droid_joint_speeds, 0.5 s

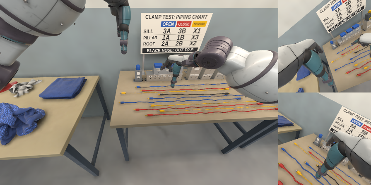R joints 91 63 -51 125 56 -64 47, 714 -204 241, 25 19 -95, 93 23 29, 83, tips 21 -14 152, 22 125 154, 8 54 93. L joints 122 29 -56 113 67 -115 70, 655 22 429, 0 0 -100, -100 0 0, 83, tips 21 14 152, 22 -125 154, 8 -54 93. Torso joints 418. Base. Head -4 40. Camera 228 -6 530, 76 -5 -64, -7 -100 0

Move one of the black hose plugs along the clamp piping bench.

[0.06, 0.00, 0.03, -0.01, 0.25, -0.38, 0.33, 0.30, 0.000, 0.000, 0.000, 0.000, 0.000, 0.000, 0.000, 0.000, 0.000, 0.00, 0.00, 0.00, 0.00, 0.00, 0.00, 0.00, 0.30, 0.000, 0.000, 0.000, 0.000, 0.000, 0.000, 0.000, 0.000, 0.000, 0.000, 0.000, 0.000, 0.000, 0.00, 0.00]
